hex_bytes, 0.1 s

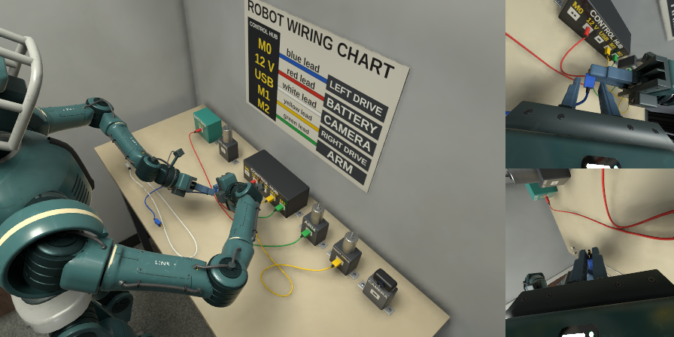R -117 848 774, -50 57 65, 33 82 -46, 11. L -149 845 762, 80 59 11, 51 -56 -65, 34. Base. Camera 954, 0 70 72, 100 0 0

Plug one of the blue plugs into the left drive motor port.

800800800800800800FFF80280281F800800800B1C800800800
